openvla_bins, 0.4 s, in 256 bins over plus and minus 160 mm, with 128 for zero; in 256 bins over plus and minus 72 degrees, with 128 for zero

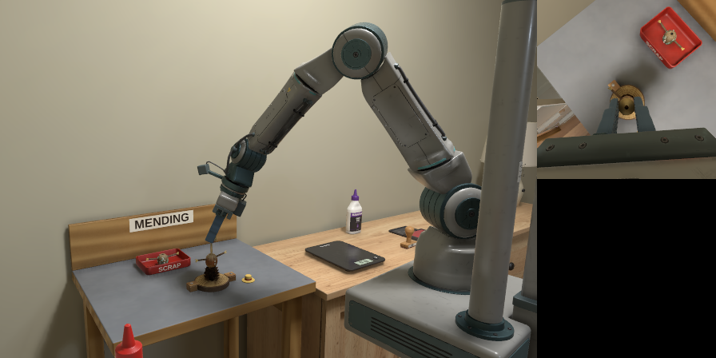R -142 141 1044, -43 89 18, 0 -19 98, 23. Base. Camera 462, 1 -98 -18

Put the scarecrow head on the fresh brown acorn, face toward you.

127 148 131 128 128 128 41 128 128 128
